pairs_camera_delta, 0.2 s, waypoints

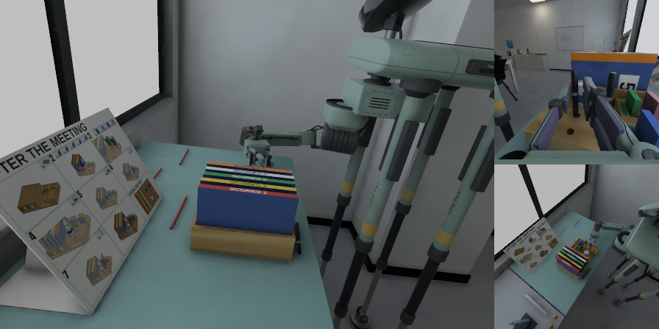R 60 -6 932, 22 42 -88, -97 0 -24, 20. Base. Camera 1269, 10 -91 -41

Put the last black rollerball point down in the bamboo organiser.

position x=+0 y=+0 z=+0 rotation rx=+0.1 ry=+0.0 rz=+0.0 | base forward=+0 left=+0 turn_left=+0.0
